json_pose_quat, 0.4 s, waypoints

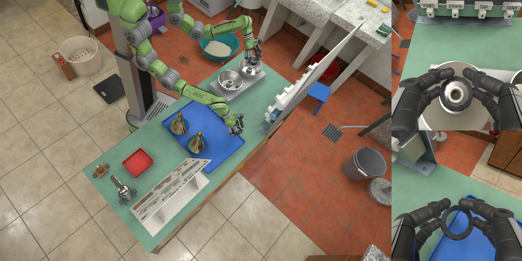R 739 -198 92, 64 13 -76, 20 -98 0, 11, tips 18 -16 143, 18 11 141, -18 32 146, -18 -32 146. L 640 290 176, 62 -22 -76, -33 -94 0, 11, tips 18 16 143, 18 -11 141, -18 -32 146, -18 32 146. Base. Camera 713 -981 1356, -14 45 -88, 89 44 9
{"right": {"position": [0.739, -0.198, 0.092], "rotation": [0.033, -0.933, -0.093, -0.345], "gripper": 0.011, "thumb": [0.018, -0.016, 0.143], "index": [0.018, 0.011, 0.141], "middle": [-0.018, 0.032, 0.146], "ring": [-0.018, -0.032, 0.146]}, "left": {"position": [0.640, 0.290, 0.176], "rotation": [0.059, 0.923, -0.157, 0.345], "gripper": 0.011, "thumb": [0.018, 0.016, 0.143], "index": [0.018, -0.011, 0.141], "middle": [-0.018, -0.032, 0.146], "ring": [-0.018, 0.032, 0.146]}, "base": [0.000, 0.000, 0.000]}

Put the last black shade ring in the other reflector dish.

{"right": {"position": [0.678, -0.070, 0.138], "rotation": [0.056, -0.927, -0.157, -0.335], "middle": [-0.018, 0.011, 0.141], "ring": [-0.018, -0.011, 0.141]}, "left": {"thumb": [0.018, 0.015, 0.143], "middle": [-0.018, -0.010, 0.141], "ring": [-0.018, 0.011, 0.140]}}
